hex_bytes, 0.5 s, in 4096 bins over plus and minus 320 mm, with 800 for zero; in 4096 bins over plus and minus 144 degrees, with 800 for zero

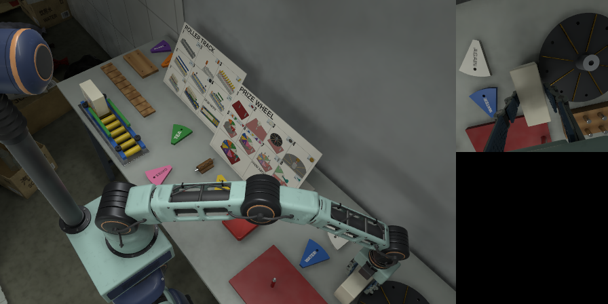R 418 1135 357, 0 100 0, 64 0 -77, 58. Base. Camera 1223, 1 80 59, 100 -1 0

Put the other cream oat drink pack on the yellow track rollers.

8007FE800800800800B0F800800800
